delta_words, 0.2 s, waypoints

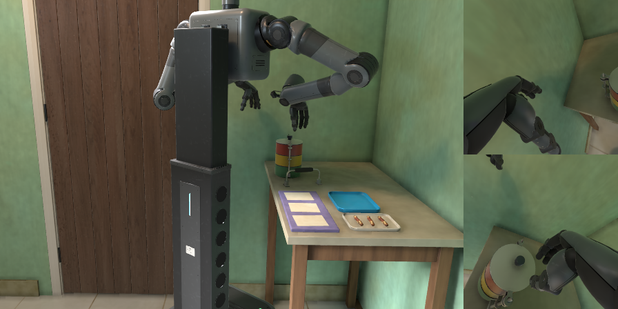R 288 291 1714, 5 100 6, 41 -7 91, 33, tips 17 23 124, 26 72 124, 6 73 125, -15 73 121. L 90 232 1893, -1 100 0, -63 -1 -78, 96, tips 17 13 122, 29 -106 123, 6 -107 125, -18 -107 121. Base. Camera 1343, 0 24 97, 100 -2 0

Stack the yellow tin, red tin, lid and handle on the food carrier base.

R right 26 down 18 near 34 tipaway 3 ccw 11 tipright 1 open 2t500498500i500501501m500499500r500499500 L right 0 tipaway 0
